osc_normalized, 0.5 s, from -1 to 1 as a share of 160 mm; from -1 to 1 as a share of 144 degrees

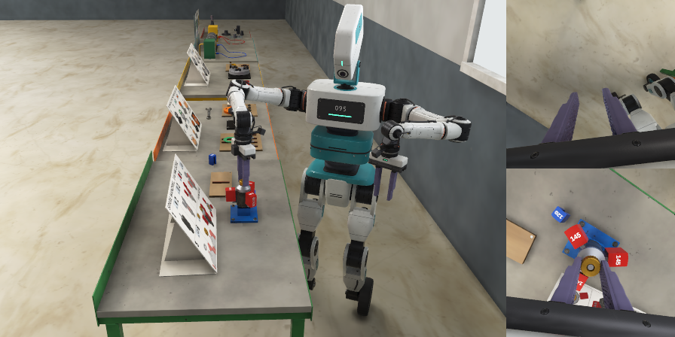R 556 -290 156, -1 0 -100, 70 71 0, 33. L 459 240 149, 0 0 -100, -34 -94 0, 43. Base. Camera 2085 325 989, -85 -32 -43, -35 94 0

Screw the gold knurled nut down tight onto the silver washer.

[-0.003, 0.004, 0.000, 0.000, -0.001, -0.170, 1.00, 0.000, 0.000, 0.000, 0.000, 0.000, 0.000, 0.33, 0.000, 0.000, 0.000]
